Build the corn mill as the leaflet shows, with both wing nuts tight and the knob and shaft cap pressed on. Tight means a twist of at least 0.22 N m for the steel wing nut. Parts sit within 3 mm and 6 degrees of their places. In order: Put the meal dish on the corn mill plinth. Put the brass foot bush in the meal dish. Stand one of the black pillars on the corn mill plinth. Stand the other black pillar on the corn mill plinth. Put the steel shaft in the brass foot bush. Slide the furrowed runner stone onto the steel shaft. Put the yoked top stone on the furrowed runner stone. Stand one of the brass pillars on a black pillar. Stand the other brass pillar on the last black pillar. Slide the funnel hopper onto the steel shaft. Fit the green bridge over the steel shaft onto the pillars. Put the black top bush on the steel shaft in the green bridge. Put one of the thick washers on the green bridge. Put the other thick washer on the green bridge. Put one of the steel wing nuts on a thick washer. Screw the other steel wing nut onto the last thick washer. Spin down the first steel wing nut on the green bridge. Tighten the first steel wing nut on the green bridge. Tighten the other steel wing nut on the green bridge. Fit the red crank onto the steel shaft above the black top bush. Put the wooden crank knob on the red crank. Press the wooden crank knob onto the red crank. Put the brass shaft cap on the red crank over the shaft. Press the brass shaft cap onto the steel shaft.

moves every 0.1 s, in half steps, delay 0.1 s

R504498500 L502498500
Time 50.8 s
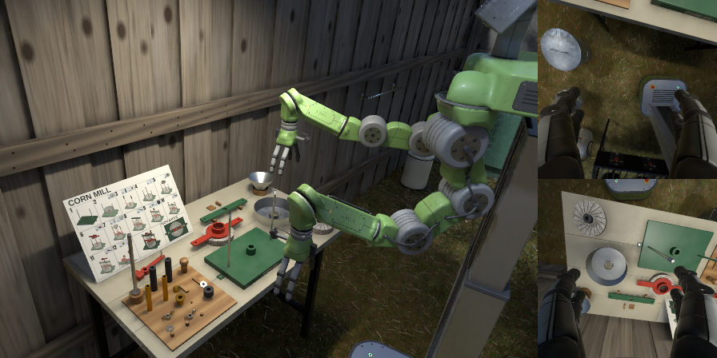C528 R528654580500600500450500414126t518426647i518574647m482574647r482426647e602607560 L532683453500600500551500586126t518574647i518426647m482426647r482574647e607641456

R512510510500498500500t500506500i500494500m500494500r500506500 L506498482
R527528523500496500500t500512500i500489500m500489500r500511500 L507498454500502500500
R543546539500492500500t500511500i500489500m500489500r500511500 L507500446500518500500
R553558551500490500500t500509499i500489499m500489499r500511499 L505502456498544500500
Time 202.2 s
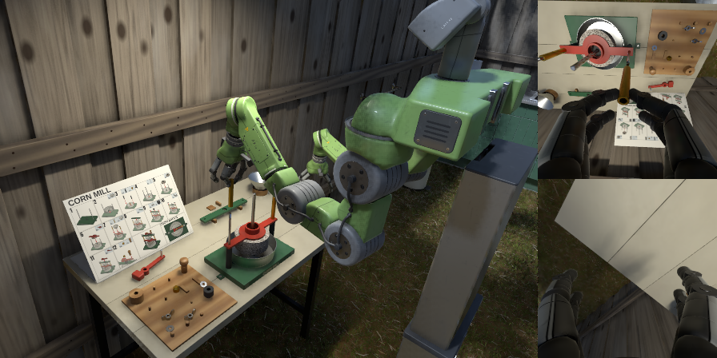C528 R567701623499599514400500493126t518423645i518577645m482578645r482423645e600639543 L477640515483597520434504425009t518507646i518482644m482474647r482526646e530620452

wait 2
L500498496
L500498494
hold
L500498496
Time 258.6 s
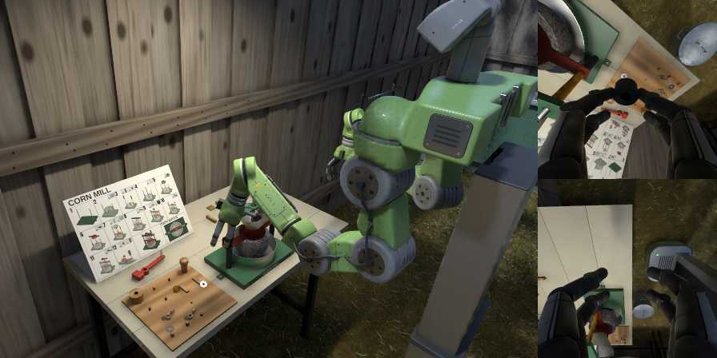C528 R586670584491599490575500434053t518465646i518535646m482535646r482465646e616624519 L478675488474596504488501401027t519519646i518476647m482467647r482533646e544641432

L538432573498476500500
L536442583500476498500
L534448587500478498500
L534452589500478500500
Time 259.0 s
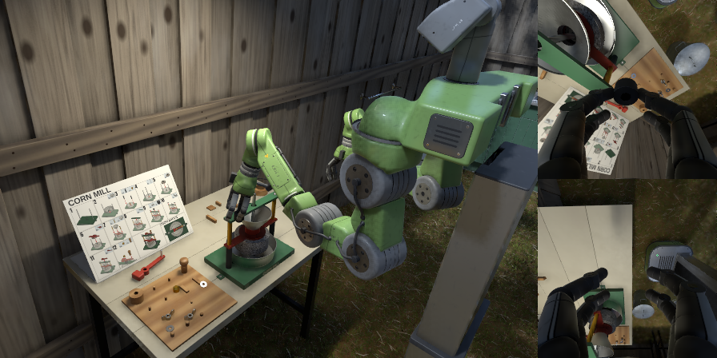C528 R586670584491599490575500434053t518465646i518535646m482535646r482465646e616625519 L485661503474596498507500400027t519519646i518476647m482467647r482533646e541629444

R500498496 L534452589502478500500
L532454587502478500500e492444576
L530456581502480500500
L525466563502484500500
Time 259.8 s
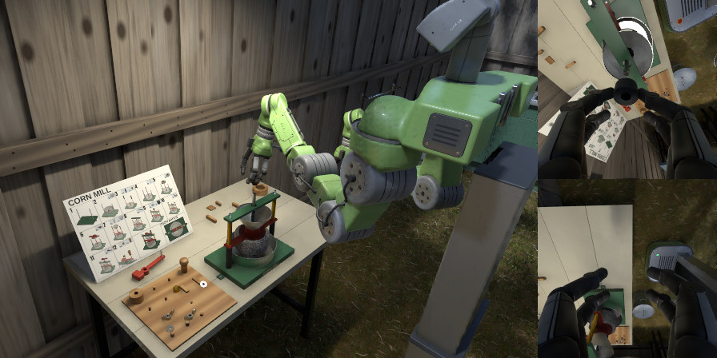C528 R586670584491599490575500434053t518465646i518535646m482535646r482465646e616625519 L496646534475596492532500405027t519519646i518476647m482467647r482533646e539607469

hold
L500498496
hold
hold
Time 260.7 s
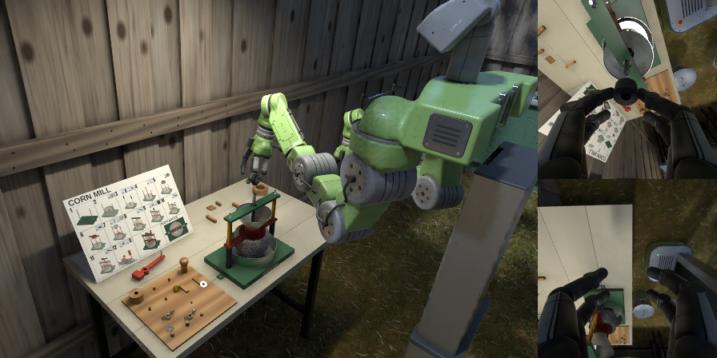C528 R586670584491599490575500434053t518465646i518535646m482535646r482465646e616625519 L496646533475597492532500405027t519519646i518476647m482467647r482533646e539607469

hold
hold
L504512498
L508524498
L508526498
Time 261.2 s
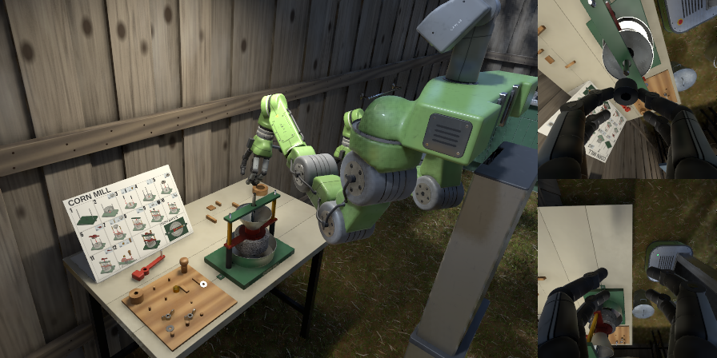C528 R586670584491599489575500434053t518465646i518535646m482535646r482465646e616625519 L496647533475597492532500405027t519519646i518476647m482467647r482533646e539608469

L506522498
L500518498500500500500
L496516496
L492514494
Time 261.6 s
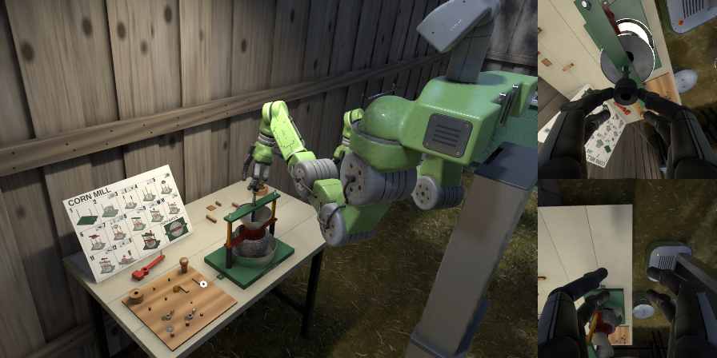C528 R586670584491599490575500434053t518465646i518535646m482535646r482465646e616625519 L497652534475596491532500405027t519519646i518476647m482467647r482533646e539611469

L494514494
L498512494
L502510496
hold
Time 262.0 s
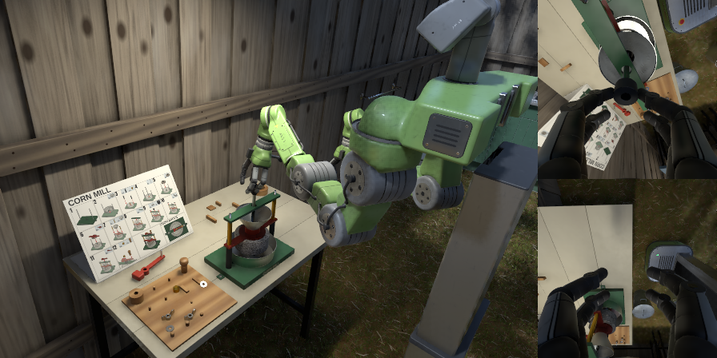C528 R586670584491599490575500434053t518465646i518535646m482535646r482465646e616625519 L496655533475596491532500405027t519519646i518476647m482467647r482533646e539613468

hold
hold
L502522496
L502542496
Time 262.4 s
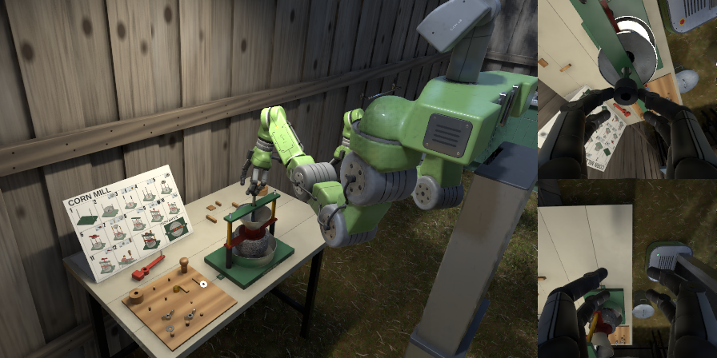C528 R586670584491599489575500434053t518465646i518535646m482535646r482465646e616625519 L496656533475596492532500405027t519519646i518476648m482467647r482533646e539613468

L502546496
L502538496
L502530494
L502520496
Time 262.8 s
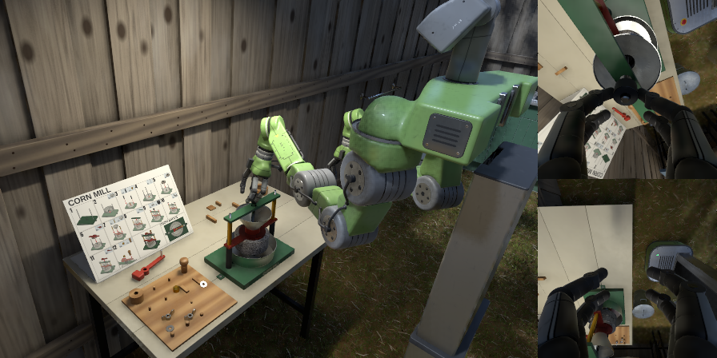C528 R586670584491599490575500434053t518465646i518535646m482535646r482465646e616625519 L496665533475596491532500405027t519519646i518476648m482467647r482533646e540618467

L500510496
hold
hold
hold
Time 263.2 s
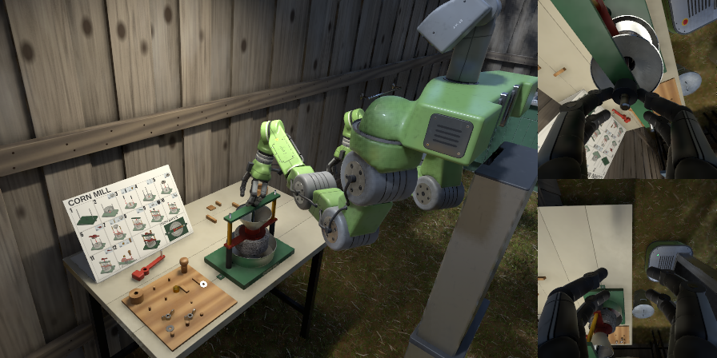C528 R586670584491599490575500434053t518465646i518535646m482535646r482465646e616625519 L496667533475597492532500405027t519518646i518475648m482467647r482533646e540620467

L500500496498500500500
L500494496
hold
hold
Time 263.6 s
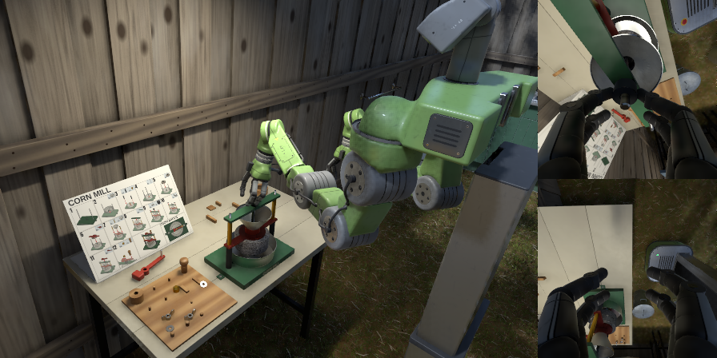C528 R586670584491599489575500434053t518465646i518535646m482535646r482465646e616625519 L496667533475596491532500405027t519518646i518475648m482467647r482533646e540619467

L500500494
L500502494
L502502494
hold
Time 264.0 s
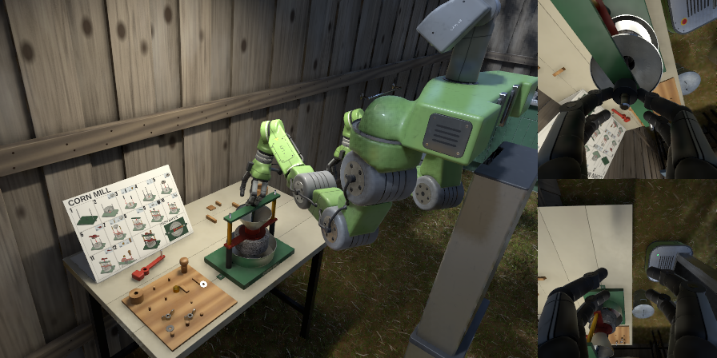C528 R586670584491599490575500434053t518465646i518535646m482535646r482465646e616625519 L496667533475596491532500405027t519518646i518475648m482467647r482533646e540619467

L502502496
L502502498
hold
L500502498
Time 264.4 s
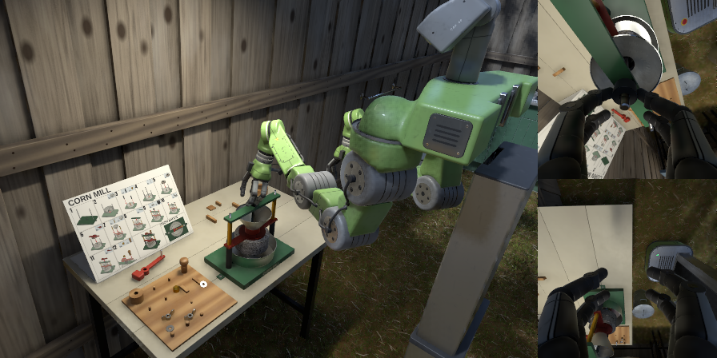C528 R586670584491599489575500434053t518465646i518535646m482535646r482465646e616625519 L496667533475596491532500405027t519518646i518475648m482467647r482533646e540619467

hold
L498502498
L498502496
L498502494
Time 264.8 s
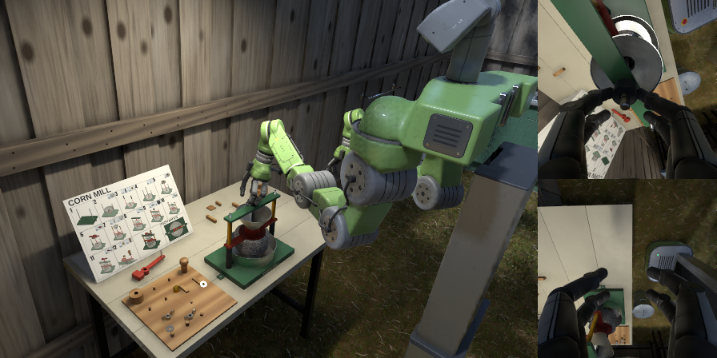C528 R586670584491599490575500434053t518465646i518535646m482535646r482465646e616625519 L496667533475596491532500405027t519518646i518475648m482467647r482533646e540619467

hold
L500502492
L502502492
L504502494
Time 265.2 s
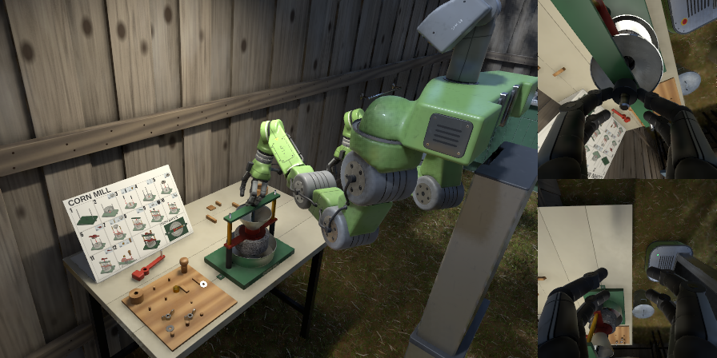C528 R586670584491599489575500434053t518465646i518535646m482535646r482465646e616625519 L496667533475596491532500405027t519518646i518475648m482467647r482533646e540619467

L504502496t499503501
L504502498t499505502
L502502500t499506502
L500502500
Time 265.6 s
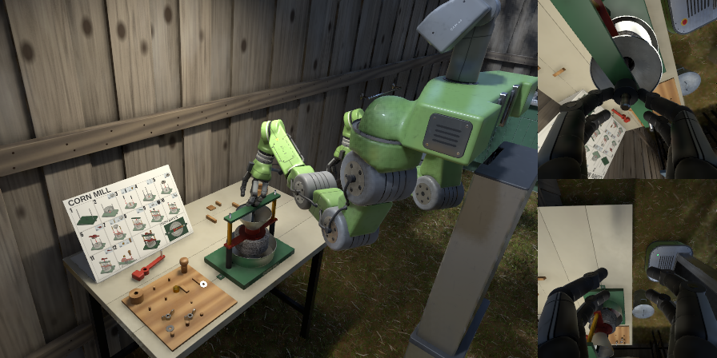C528 R586670584491599490575500434053t518465646i518535646m482535646r482465646e616625519 L497667533475596491532500405028t518521647i518477647m482467647r482533646e540619467

L498500498t500499500
L496500494t500494498
L496500492
L496500490
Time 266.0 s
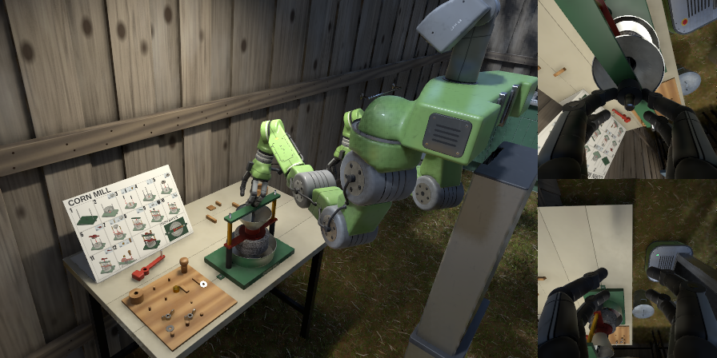C528 R586670584491599489575500434053t518465646i518535646m482535646r482465646e616625519 L496667534475596491532500405028t518524648i518481646m482467647r482533646e539619468

L498500490t501493498
L502500490t501490497
L504502494t502488496
L504504498t501486495
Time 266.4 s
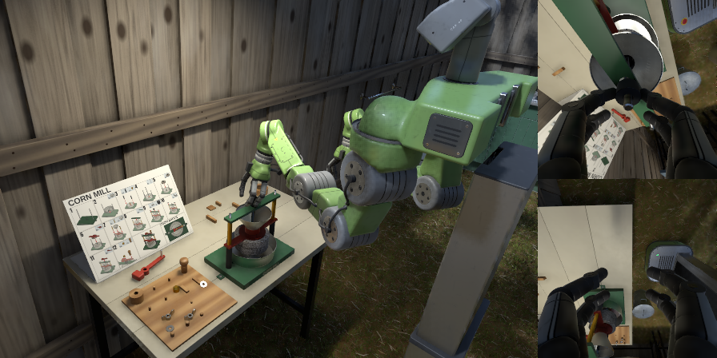C528 R586670584491599489575500434053t518465646i518535646m482535646r482465646e616625519 L496667533475596491532500405027t519522647i518479647m482467647r482533646e539619467

Re498498502 L502506500t500486495e498508506
L502508498t499487496
hold
hold
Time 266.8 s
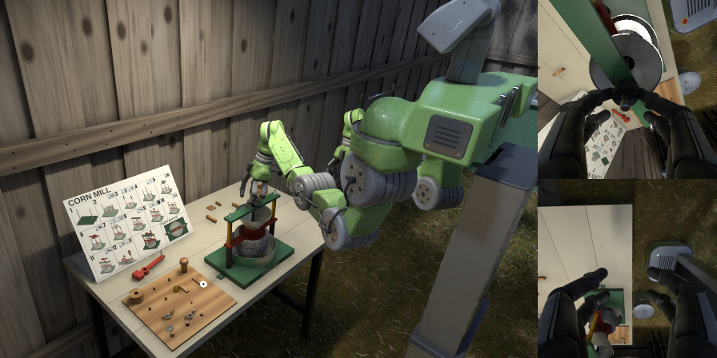C528 R586670584491599490575500434053t518465646i518535646m482535646r482465646e616624519 L496668533475596491532500405026t519518646i518475647m482467647r482533646e540620467

hold
L500500498
L500494498498500498500
L500494498
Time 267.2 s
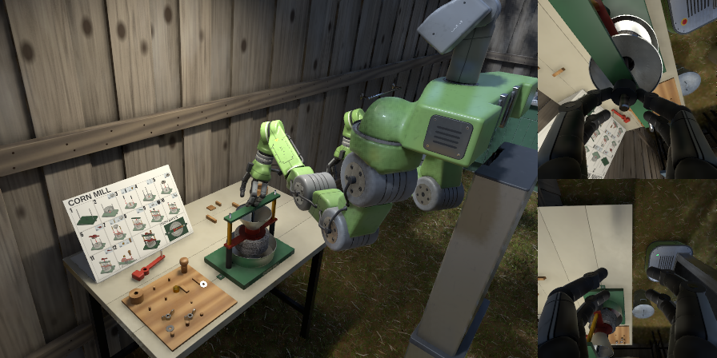C528 R586670584491599490575500434053t518465646i518535646m482535646r482465646e616624519 L496668533475597491532500405026t519517646i518474647m482467647r482533646e540620467

hold
L502498496
L502502496
L502502496
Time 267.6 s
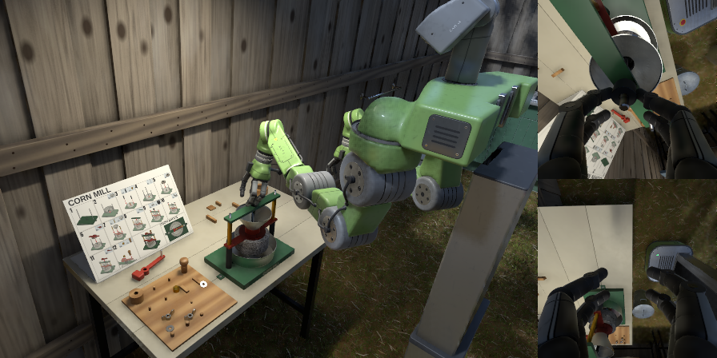C528 R586670584491599489575500434053t518465646i518535646m482535646r482465646e616624519 L496668533476597491532499405027t519517646i518474648m482467647r482533646e539620468

L502502498
L500502500
L498500500
L498498498
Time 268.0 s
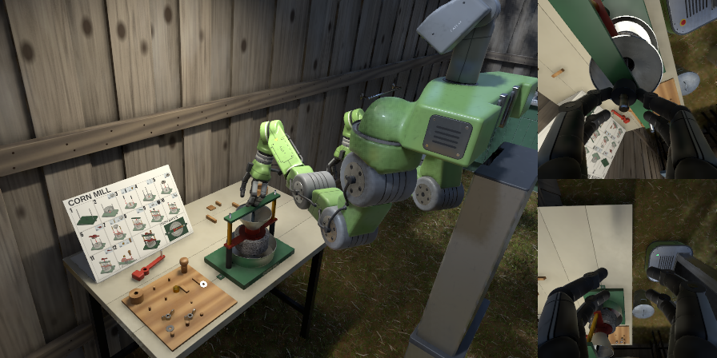C528 R586670584491599490575500434053t518465646i518535646m482535646r482465646e616624519 L496668533476597491532499405027t519517646i518474648m482467647r482533646e539620468

L498498496
L498498494
L498498492
L500498492
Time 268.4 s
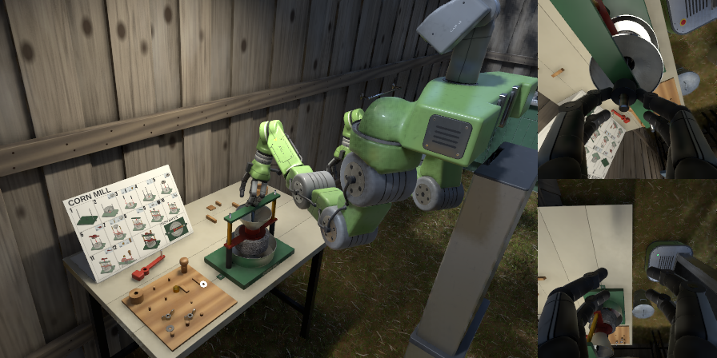C528 R586670584491599490575500434053t518465646i518535646m482535646r482465646e616624519 L496668533476597491532499405027t519517646i518474648m482467647r482533646e539620468

L502500494
L504500496
L506498496
L504498498
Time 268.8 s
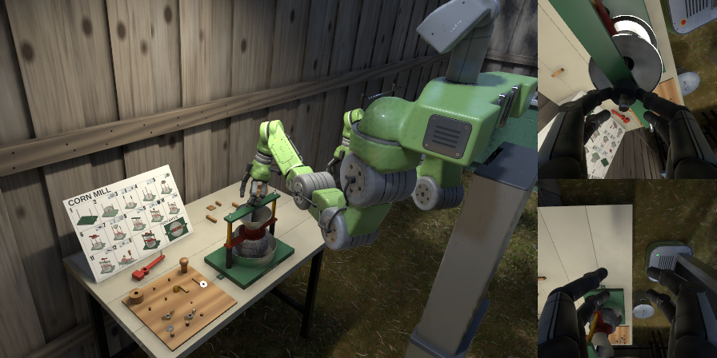C528 R586670584491599489575500434053t518465646i518535646m482535646r482465646e616624519 L496668533476597491532499405027t519516646i518474648m482467647r482533646e539620467

L502500502
L500498502
L498498500
L494498498
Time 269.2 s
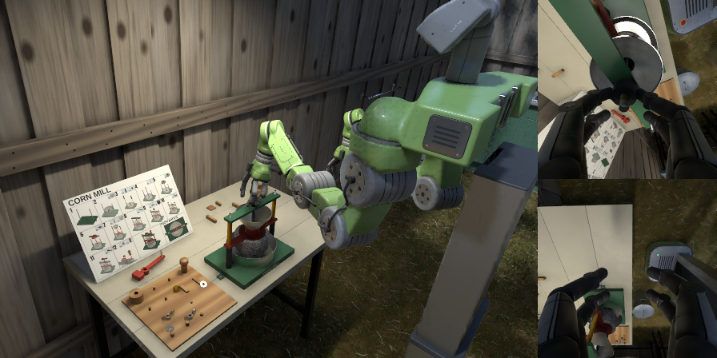C528 R586670584491599490575500434053t518465646i518535646m482535646r482465646e616624519 L496668533476597490532499405027t519517646i518474648m482467647r482533646e539620468

L494498496
L496498492
L498498490
L502500492
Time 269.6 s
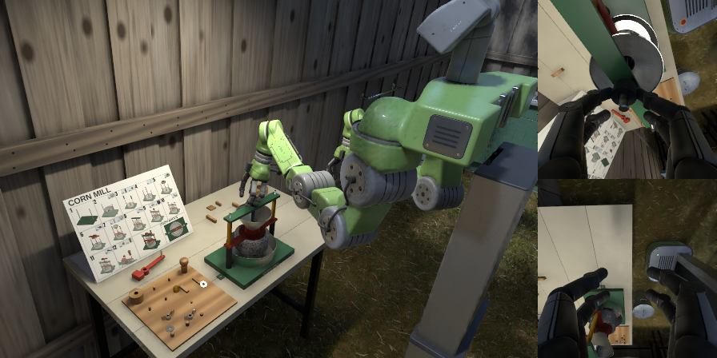C528 R586670584491599489575500434053t518465646i518535646m482535646r482465646e616624519 L496668533476597491532499405027t519517646i518474648m482467647r482533646e539620468

L504500492
L506498494
L506498498
L502500500
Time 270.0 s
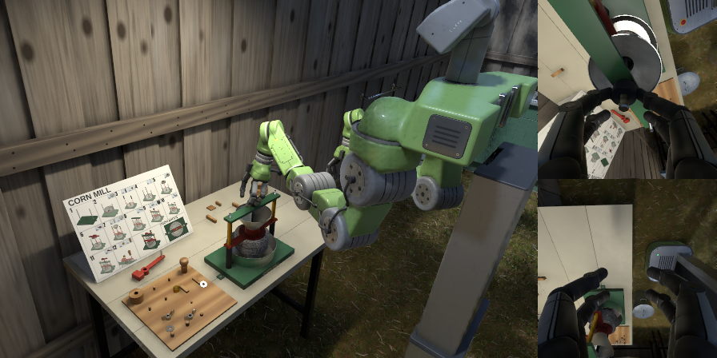C528 R586670584491599489575500434053t518465646i518535646m482535646r482465646e616624519 L496668533476597491532499405027t519516646i518474648m482467647r482533646e539620467

L498502500
L498504498
L500506496
hold
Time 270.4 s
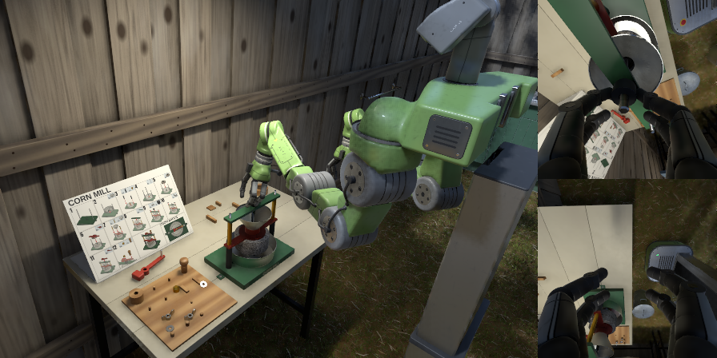C528 R586670584491599490575500434053t518465646i518535646m482535646r482465646e616624519 L496669533476597491532499405027t519516646i518474648m482467647r482533646e539620468

hold
hold
L500504498
L500508498
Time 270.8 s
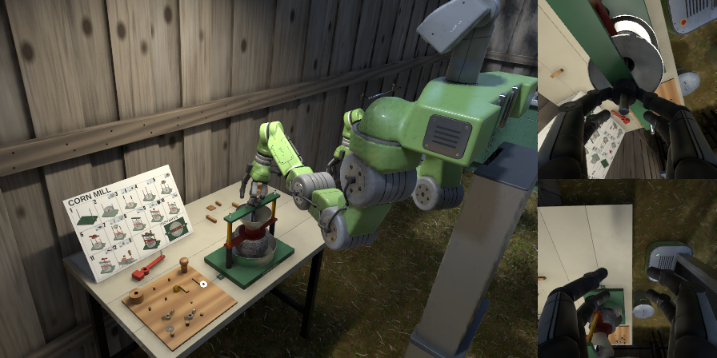C528 R586670584491599489575500434053t518465646i518535646m482535646r482465646e616624519 L496669533476597491532499405027t519516646i518474648m482467647r482533646e539620467

L500506496
hold
hold
Lt500511500i500494500
Li500492500
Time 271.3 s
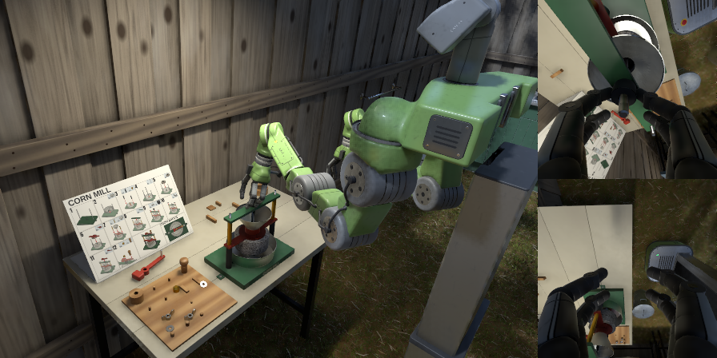C528 R586670584491599490575500434053t518465646i518535646m482535646r482465646e616624519 L496670533476597491532499405026t519516646i518474648m482467647r482533646e539621467

Lt500510499
Lt500512500i500494500
Lt500507500i500499499
Lt500504501
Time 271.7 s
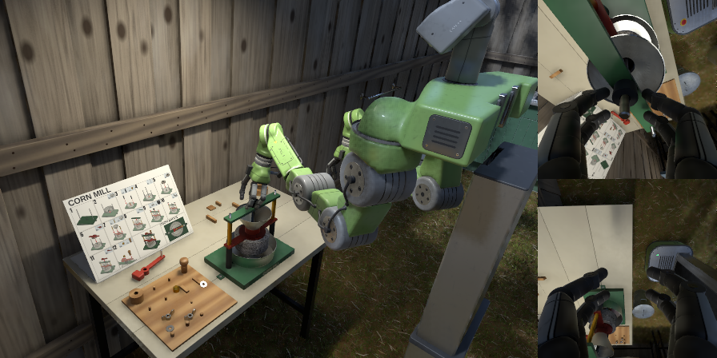C528 R586670584491599489575500434053t518465646i518535646m482535646r482465646e616624519 L496670533476597490532499405046t519529646i518467648m482467647r482533646e539621467

hold
hold
hold
L500482498
L500462498
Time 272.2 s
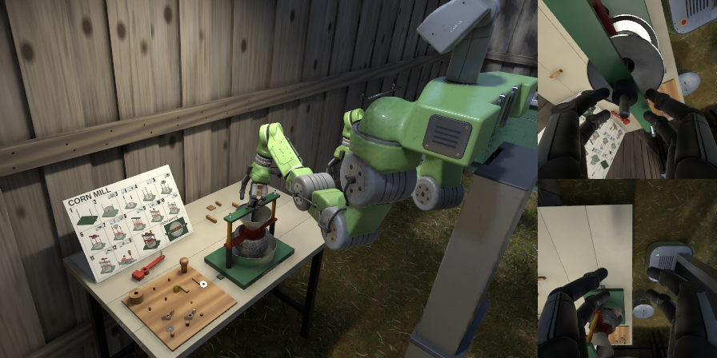C528 R586670584491599490575500434053t518465646i518535646m482535646r482465646e616624519 L496670533476597490532499405049t519533647i518467647m482467647r482533646e539621467

L500450496
L502448496
L500458496
L500470498
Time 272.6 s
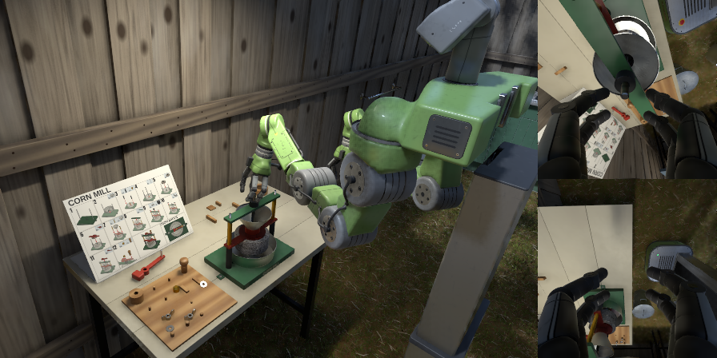C528 R586670584491599489575500434053t518465646i518535646m482535646r482465646e616624519 L496661533476597491532499405049t519533647i518467647m482467647r482533646e539616468

L500484496
hold
hold
hold
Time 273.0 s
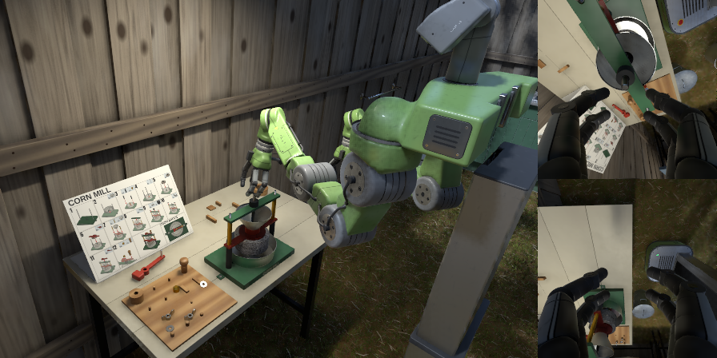C528 R586670584491599489575500434053t518465646i518535646m482535646r482465646e616624519 L496657533476597491532499405049t519533647i518467647m482467647r482533646e539613468

Lt500501500
Lt500506502i500494502m500494502r500506502
Lt500516503i500481503m500481503r500519503
Lt500533502i500467502m500468502r500530502
Lt500532499i500466498m500466498r500532499
Lt500525497i500476497m500476497r500525497
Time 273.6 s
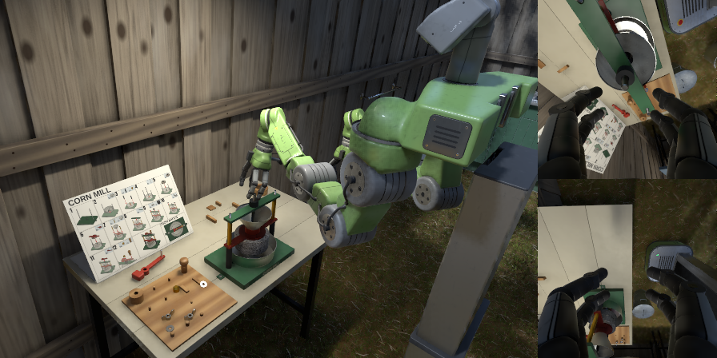C528 R586670584491599490575500434053t518465646i518535646m482535646r482465646e616624519 L496657533476597490532499405083t519549650i518450650m482450650r482549650e539613468

Li500488497m500488497
hold
hold
L474496481500494500500t500495500i500502500m500502500r500498500
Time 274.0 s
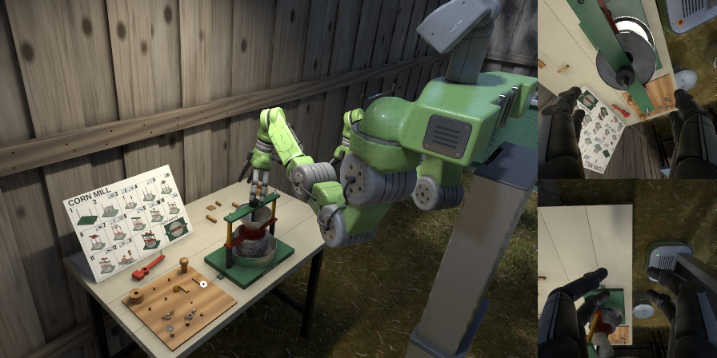C528 R586670584491599490575500434053t518465646i518535646m482535646r482465646e616624519 L496657533476597490532499405126t519574647i518427647m482427647r482574647e539613468

L445494463502486500500t500487500i500508500m500508500r500492500
L425498448502480500500i500511500m500511500r500489500
L419504438502476500500t500491499i500510499m500510499r500489499
L422518428502474500500t500494499i500510499m500510499r500490499
